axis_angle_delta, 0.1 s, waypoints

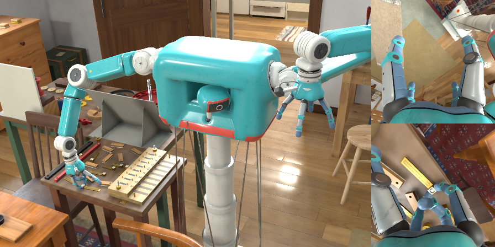R 230 -558 15, -2 19 -98, 12 -97 -19, 67, tips 0 -97 106, 11 0 123, 0 -17 79, -11 0 123. L 269 379 559, 0 0 -100, 1 -100 0, 126, tips 0 73 123, 73 0 123, 0 -73 123, -73 0 123. Base. Camera 1318 573 1162, -76 -41 -50, -45 89 -6

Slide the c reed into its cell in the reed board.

right position: 0.0 0.0 0.6; rotation: -0.02 -0.10 0.99 0.5; gripper: 6.7; thumb: 0.0 -0.1 -0.1; index: -1.6 0.0 -0.9; middle: 0.0 0.0 0.0; ring: 1.6 0.0 -0.9
left position: 0.0 0.0 0.0; rotation: -0.26 0.74 0.62 0.9
base: 0.1 0.0 0.0
